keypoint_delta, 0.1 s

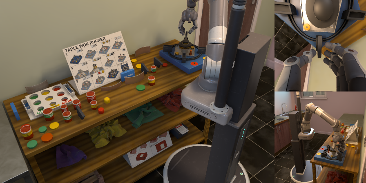R 339 840 1850, -5 98 17, -98 -9 18, 25, tips 0 -25 176, 30 23 178, 0 23 178, -30 23 178. Base. Camera 1010, -2 60 80, 100 4 0

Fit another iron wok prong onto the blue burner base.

R485478486504500500495501496t500498500i500501500m500501500r500502500 B500500500
